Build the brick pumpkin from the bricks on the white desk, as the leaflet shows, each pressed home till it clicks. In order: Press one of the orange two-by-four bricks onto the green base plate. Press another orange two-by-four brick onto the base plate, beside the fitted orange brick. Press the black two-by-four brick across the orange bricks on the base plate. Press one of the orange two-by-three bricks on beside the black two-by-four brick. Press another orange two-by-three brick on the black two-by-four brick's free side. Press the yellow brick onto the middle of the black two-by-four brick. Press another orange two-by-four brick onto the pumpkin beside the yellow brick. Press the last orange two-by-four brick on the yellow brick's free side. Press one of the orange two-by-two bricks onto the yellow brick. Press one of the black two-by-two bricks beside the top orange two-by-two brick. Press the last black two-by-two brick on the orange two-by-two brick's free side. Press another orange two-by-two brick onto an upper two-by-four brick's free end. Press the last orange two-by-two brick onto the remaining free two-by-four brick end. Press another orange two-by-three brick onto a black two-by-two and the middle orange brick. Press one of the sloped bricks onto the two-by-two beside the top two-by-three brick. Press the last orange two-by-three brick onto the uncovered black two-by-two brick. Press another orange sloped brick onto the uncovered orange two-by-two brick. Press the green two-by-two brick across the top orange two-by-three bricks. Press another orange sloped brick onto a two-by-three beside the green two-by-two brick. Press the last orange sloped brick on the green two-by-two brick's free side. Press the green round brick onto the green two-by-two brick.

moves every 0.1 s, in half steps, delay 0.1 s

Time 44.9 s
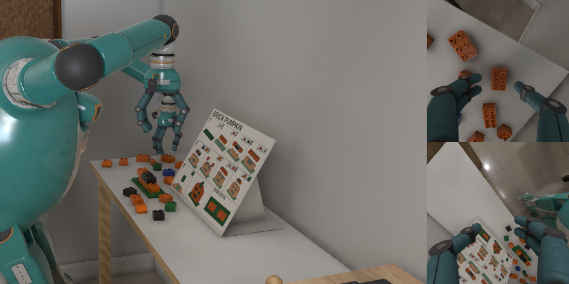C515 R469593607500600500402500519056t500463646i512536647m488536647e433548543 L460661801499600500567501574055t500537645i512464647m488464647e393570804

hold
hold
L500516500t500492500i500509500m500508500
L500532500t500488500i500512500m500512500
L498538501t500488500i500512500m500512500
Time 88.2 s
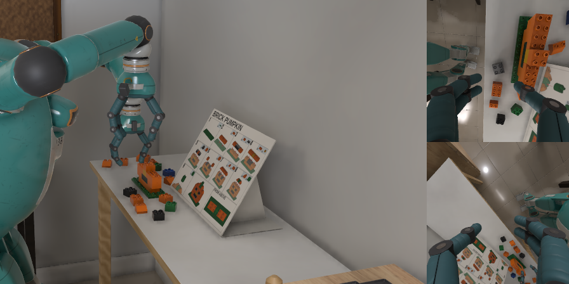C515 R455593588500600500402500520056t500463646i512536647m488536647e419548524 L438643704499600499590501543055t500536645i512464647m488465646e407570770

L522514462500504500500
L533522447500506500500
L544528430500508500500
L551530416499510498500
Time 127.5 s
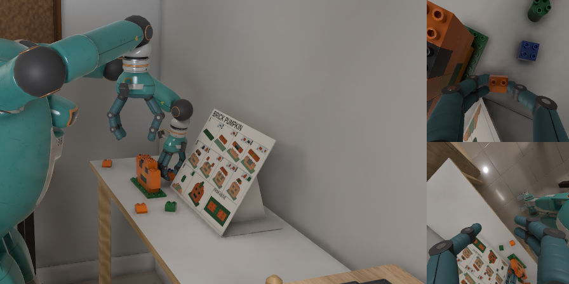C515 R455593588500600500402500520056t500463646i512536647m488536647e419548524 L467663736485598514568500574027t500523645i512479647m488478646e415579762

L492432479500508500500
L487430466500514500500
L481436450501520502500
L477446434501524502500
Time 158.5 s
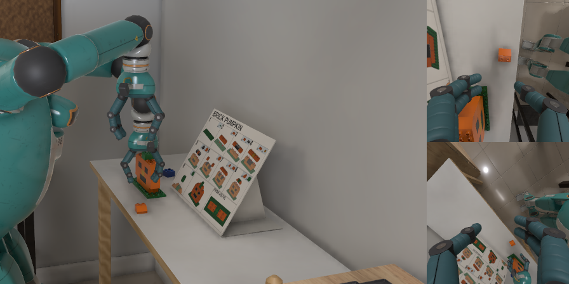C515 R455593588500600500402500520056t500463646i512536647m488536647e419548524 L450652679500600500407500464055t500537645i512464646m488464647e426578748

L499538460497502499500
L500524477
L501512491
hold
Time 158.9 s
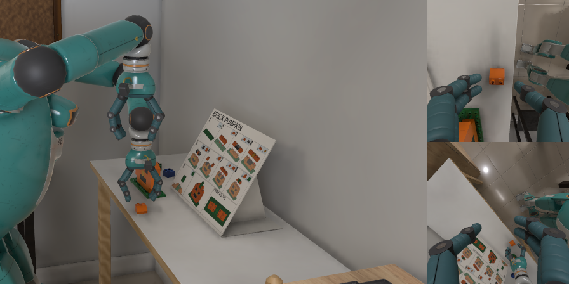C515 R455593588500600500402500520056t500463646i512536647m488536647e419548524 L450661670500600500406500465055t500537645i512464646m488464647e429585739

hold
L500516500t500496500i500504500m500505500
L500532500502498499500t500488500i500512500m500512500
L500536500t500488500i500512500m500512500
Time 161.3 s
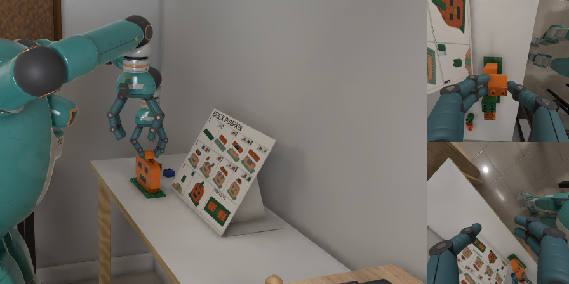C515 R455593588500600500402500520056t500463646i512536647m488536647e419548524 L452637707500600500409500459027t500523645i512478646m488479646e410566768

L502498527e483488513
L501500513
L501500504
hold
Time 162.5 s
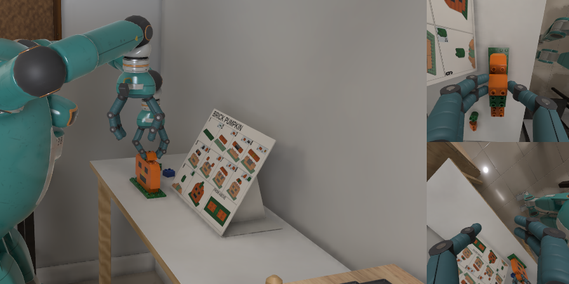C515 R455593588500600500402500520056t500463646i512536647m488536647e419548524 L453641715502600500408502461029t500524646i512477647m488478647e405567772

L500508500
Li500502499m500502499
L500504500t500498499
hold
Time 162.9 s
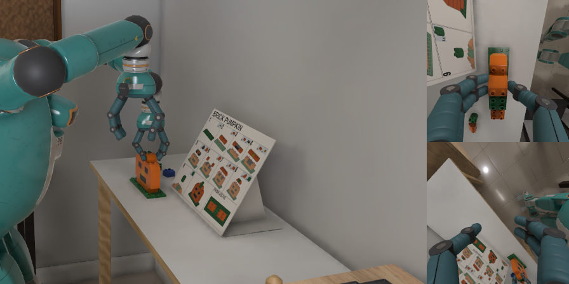C515 R455593588500600500402500520056t500463646i512536647m488536647e419548524 L453643715502600500408502461029t500524646i512477647m488478647e406568772

Lt500497499m500502499
Lt500494498i500504499m500504499
L500506500t500483494i500512496m500513496
L500512500t500473488i500521492m500521492
L500520500t500469485i500524491m500525490
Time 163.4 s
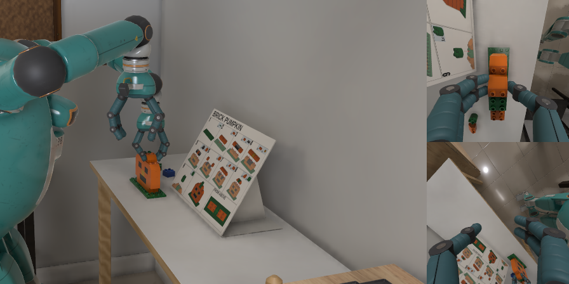C515 R455593588500600500402500520056t500463646i512536647m488536647e419548524 L453643715502600500408502461026t500522645i512478646m488479646e406568772

L500524500
L500520500
Lt500470485i500524491
hold
hold
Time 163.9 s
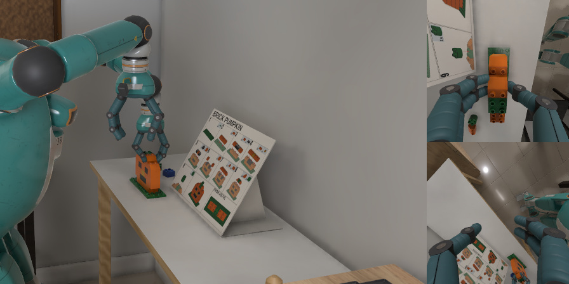C515 R455593588500600500402500520056t500463646i512536647m488536647e419548524 L453645715503600500408502461025t500521644i512479645m488479645e406569771

L500510500t500476490i500519494m500519494
L500502500t500492497i500507498m500507498
L500500500t500501500i500499500m500499500
L500496500t500502500i500498500m500498500
L500490500t500502500i500497500m500497500
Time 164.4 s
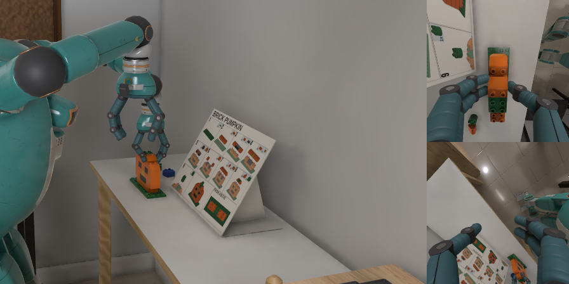C515 R455593588500600500402500520056t500463646i512536647m488536647e419548524 L453644715502600500408502461027t500523644i512478645m488479646e406569772

L501484502500498500500t500503500i500496500m500496500
L500474511500492500500t500513500i500489500m500488500
L500468523500484500500t500512501i500490501
L498466546501470502500i500492501
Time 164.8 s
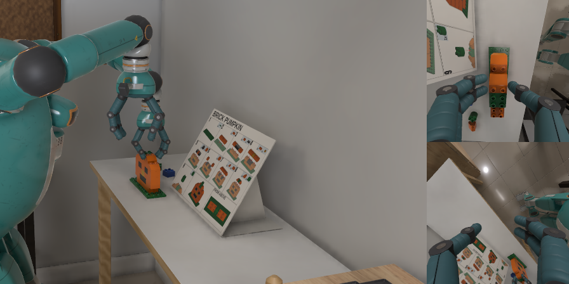C515 R455593588500600500402500520056t500463646i512536647m488536647e419548524 L453641716502600500409502459038t500528645i512472646m488473646e405567772

L498472567501458502500m500496501
L497488587500446500500
L496506600500438500500i500499500
L497522604501434502500e450492526
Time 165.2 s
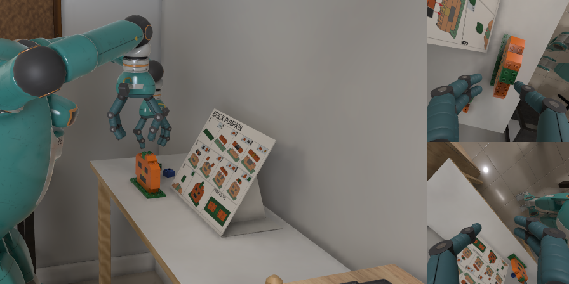C515 R455593588500600500402500520056t500463646i512536647m488536647e419548524 L453635729502600500425502434055t500537645i512465647m488465647e396563778

L497532604501432502500e457496521
L497540604500434500500e461504517
L497548604500434500500
L496550602500436500500
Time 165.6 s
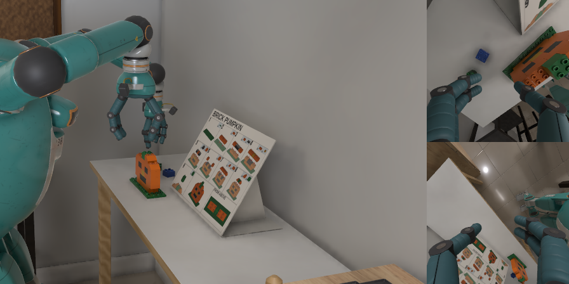C515 R455593588500600500402500520056t500463646i512536647m488536647e419548524 L452641752501600500467501406055t500537645i512464647m488464647e386563783

L495554598500436500500
L497552598502438499500
L498550591502442499500
L498544574500454500500
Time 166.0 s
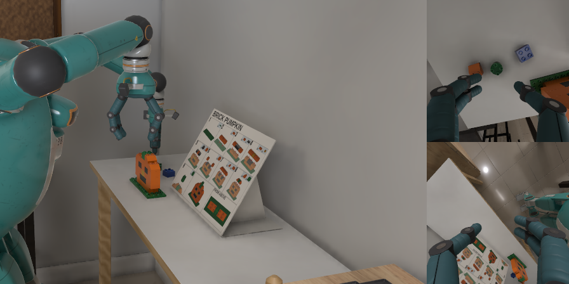C515 R455593588500600500402500520056t500463646i512536647m488536647e419548524 L451652774500600500515500401055t500537645i512464647m488464647e382567784

L497538555500466500500
L499528530502480499500
L501518513502490499500
L500508504
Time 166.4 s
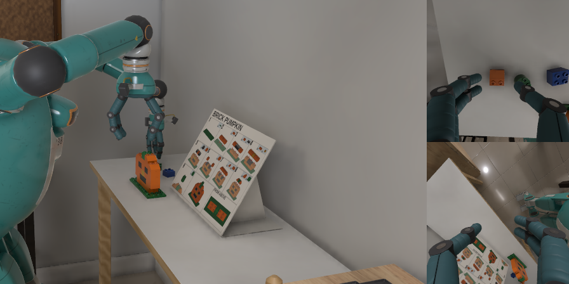C515 R455593588500600500402500520056t500463646i512536647m488536647e419548524 L451661787500600500541500409055t500537645i512464647m488464647e383571784

hold
hold
L494498507503500503500
L488494513508500503500
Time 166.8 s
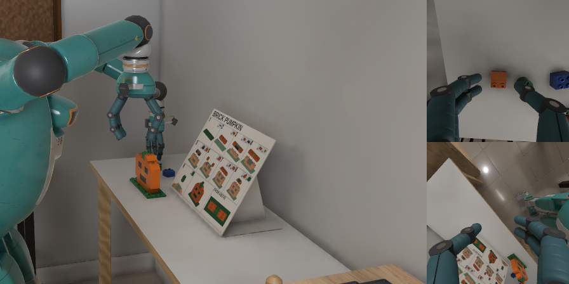C515 R455593588500600500402500520056t500463646i512536647m488536647e419548524 L450662787500600501542501409055t500537645i512464647m488464647e383572784

L482494520510500505500
L478494521514500508500
L481496518513500506500
L488498513508500505500
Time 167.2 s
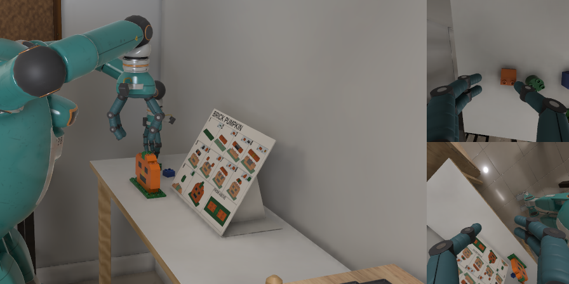C515 R455593588500600500402500520056t500463646i512536647m488536647e419548524 L447661791496600508542509410055t500537645i512464647m488464647e382570784

L493508509
L498518505503500501500
L501516504
L505508507
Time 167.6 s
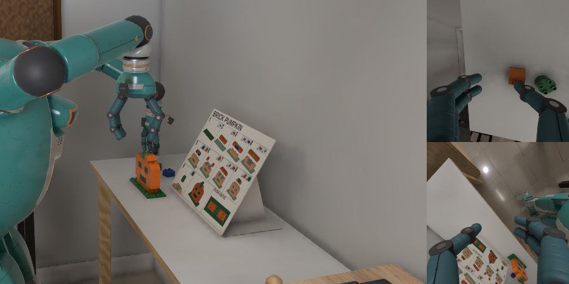C515 R455593588500600500402500520056t500463646i512536647m488536647e419548524 L445662794494599512542514410055t500537645i512464647m488464647e382571784

L509506512
L510506515
L509500514
L506498510
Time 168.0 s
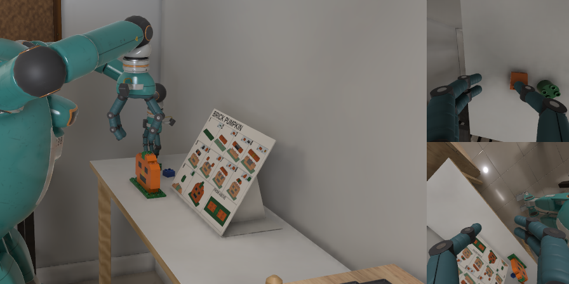C515 R455593588500600500402500520056t500463646i512536647m488536647e419548524 L446663796494599512542514410055t500537645i512464647m488464647e383572784

L504496505
L503492501
L502486499
L500480500
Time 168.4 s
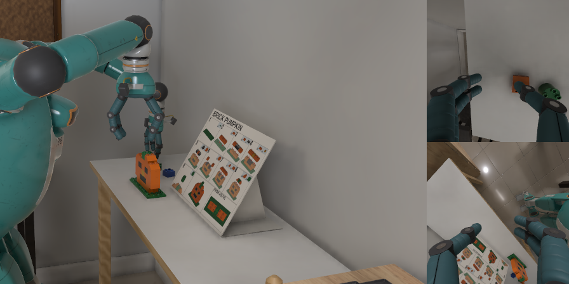C515 R455593588500600500402500520056t500463646i512536647m488536647e419548524 L447662797494599513542514410055t500537645i512464647m488464647e384572784

L500486500
L500494500
hold
hold
L506502493495500498500e504494499
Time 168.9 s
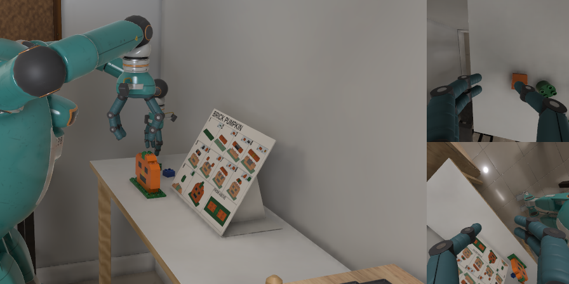C515 R455593588500600500402500520056t500463646i512536647m488536647e419548524 L447659797494599513542514410055t500537645i512464647m488464647e383570784

L511504485492500495500
L515506477489500494500
L516508475487500494500
L517508476487500494500
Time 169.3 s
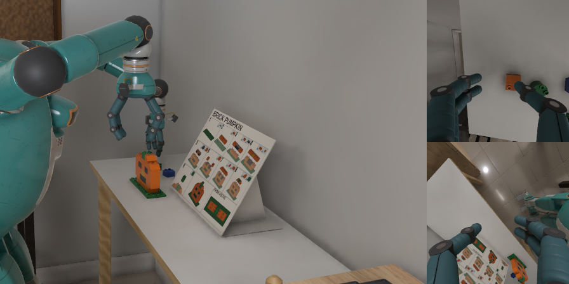C515 R455593588500600500402500520056t500463646i512536647m488536647e419548524 L450660794497600507542508410055t500537645i512464647m488464647e384570784

L514508482490500495500
L506506489
hold
hold
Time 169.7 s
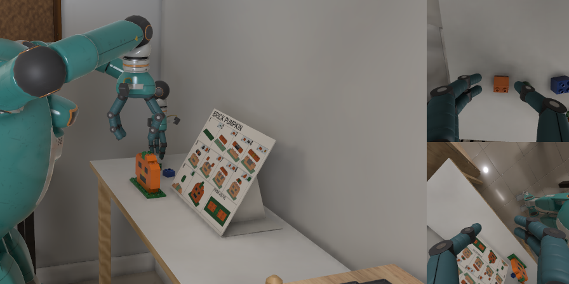C515 R455593588500600500402500520056t500463646i512536647m488536647e419548524 L452662790500600500543500409055t500537645i512464647m488464647e385572783

hold
L493498505503500501500
L484496508508500503500
L476494509513500506500
L472494511513500506500
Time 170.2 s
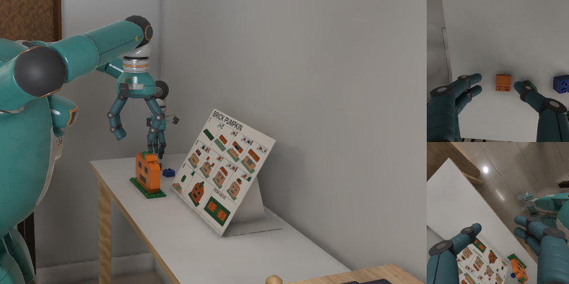C515 R455593588500600500402500520056t500463646i512536647m488536647e419548524 L451661791499600503543503410055t500537645i512464647m488464647e384571784

L475494512511500506500
L480498510508500505500
L489510504505500502500
L494520502
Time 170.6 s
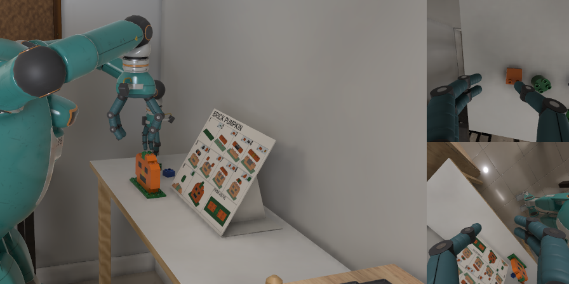C515 R455593588500600500402500520056t500463646i512536647m488536647e419548524 L445660793495599511542512410055t500537645i512464647m488464647e382569785

L501516504
L508506510
L509506514
L509506514
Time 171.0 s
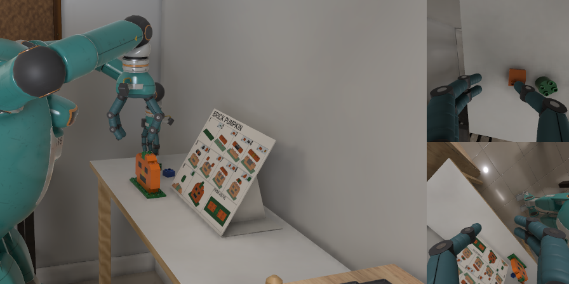C515 R455593588500600500402500520056t500463646i512536647m488536647e419548524 L445662794495599512542513410055t500537645i512464647m488464647e382570784

L511500511
L508498510
L505496507
L503492503
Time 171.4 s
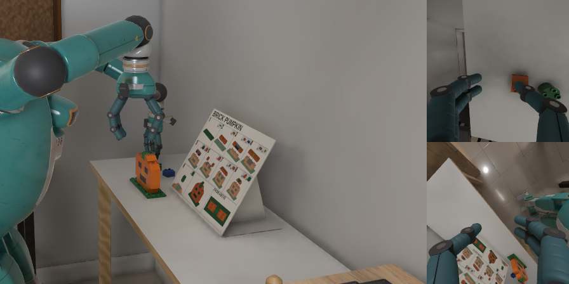C515 R455593588500600500402500520056t500463646i512536647m488536647e419548524 L447663797494599512542513410056t500537645i512464647m488464647e384571784

L500484500
L499480498
L500486500
hold
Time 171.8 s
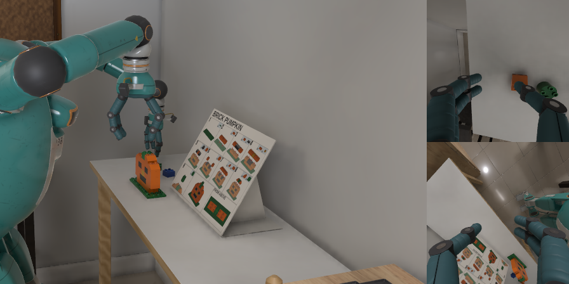C515 R455593588500600500402500520056t500463646i512536647m488536647e419548524 L447660797495599512542513410056t500537645i512464647m488464647e383570784

hold
L500500500
hold
L505500492497500499500
L511504485492500497500
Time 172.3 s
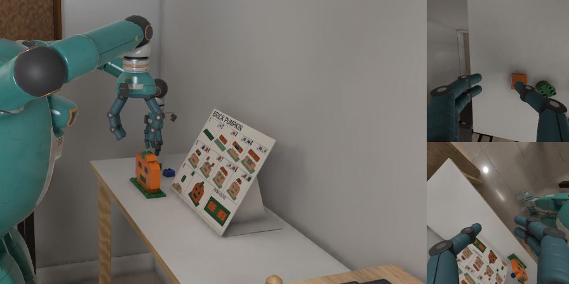C515 R455593588500600500402500520056t500463646i512536647m488536647e419548524 L448659797495599512542513410056t500537645i512464647m488464647e383570784

L516508479490500495500
L516508475487500494500
L516508475487500494500
L514506482490500495500
